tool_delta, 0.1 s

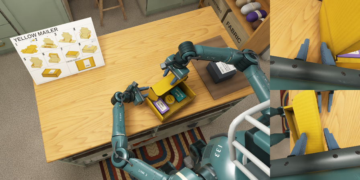R 167 926 445, -21 97 -13, -60 -2 80, 44. L 77 1097 448, 78 48 40, 46 -1 -89, 30. Base. Camera 1139, 0 92 38, 100 0 0

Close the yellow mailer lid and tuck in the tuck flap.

R500501502500500500499 L500501501500500500500 B500500500
